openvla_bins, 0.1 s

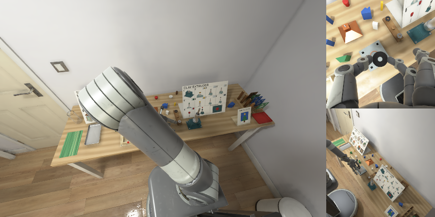R -4 103 900, 21 15 97, 92 30 -24, 38, tips 0 -34 176, 30 95 176, 0 28 178, -30 97 175. Camera 1697, 0 -64 -77

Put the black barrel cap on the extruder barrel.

142 119 123 128 135 136 40 128 128 128 128 128 128 128 128 128 128 128 128
